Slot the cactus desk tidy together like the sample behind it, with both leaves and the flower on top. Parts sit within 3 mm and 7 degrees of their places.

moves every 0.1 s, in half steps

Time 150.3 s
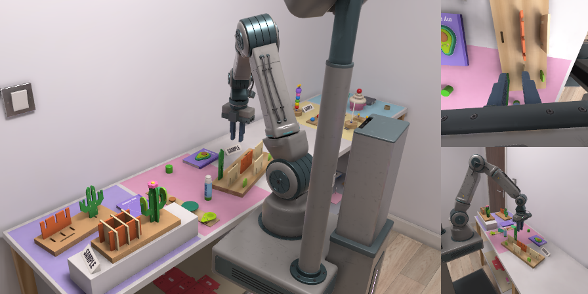C526 R522671606500600500587500451022e526560536

R562570545
R538570526
R519558512500498500500
R503534502
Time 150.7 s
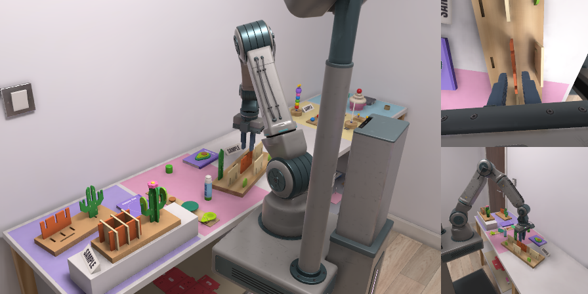C526 R531683613501600500588499452022e525566548

hold
R500500500
hold
hold
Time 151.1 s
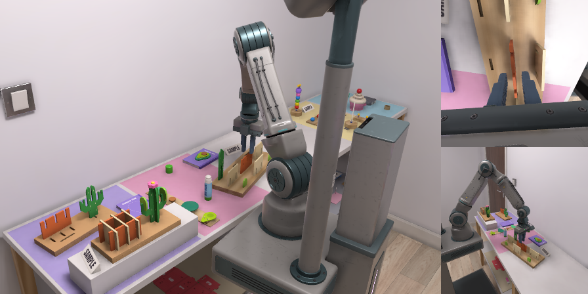C526 R532686613501600500588499453022e525567549

hold
R497516501
R497534501
R499544502
R500540500
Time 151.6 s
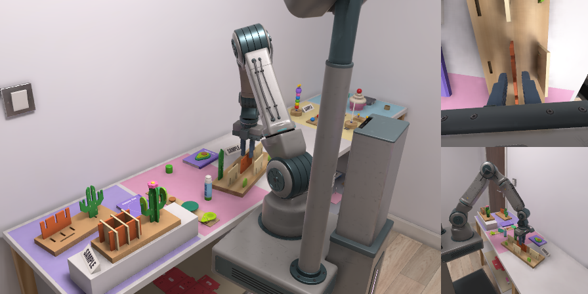C526 R531691613501600500588499453022e524570552

R500524500
R500510500
hold
R500500500500500500478
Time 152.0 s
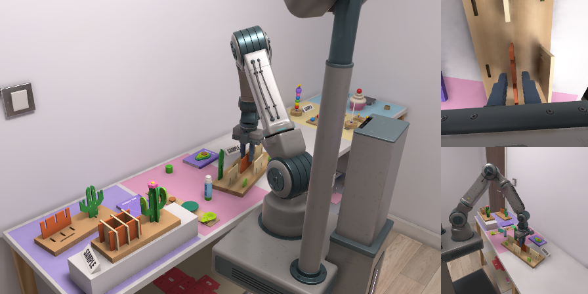C526 R531695613501600500588499453022e523571554

hold
hold
hold
hold
hold
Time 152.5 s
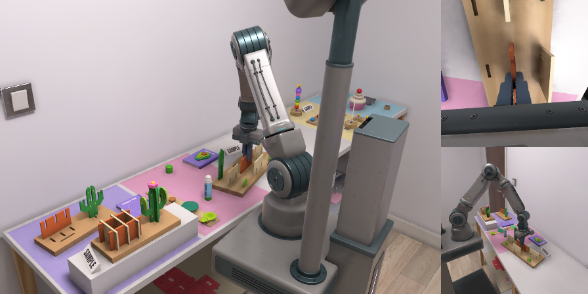C526 R531695613501600500588499453004e523571554

R500472500
R499444497
R495414490502502501500
R486402480
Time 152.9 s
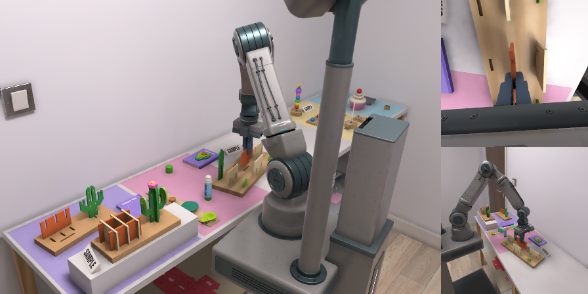C526 R531685612500600500588500452004e525566548

R473398467500502500500
R462406451
R449422438498502499500
R441438428
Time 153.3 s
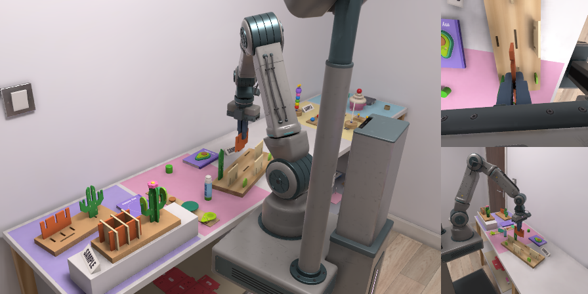C526 R525668605500600501587500451004e530557531

R432456423500502500500
R427468420500502500500
R423476420
R420484420497502501500
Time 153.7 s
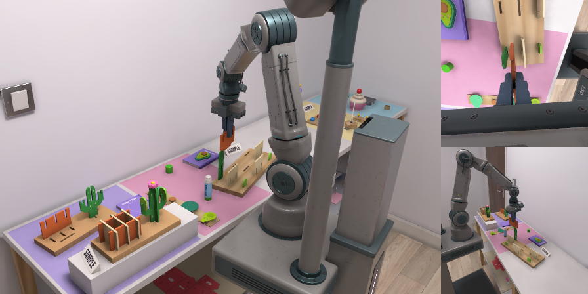C526 R509658587501600501587500450004e535552518

R418492419
R417496421499502502500
R416498423500502500500
R416502423500502500500
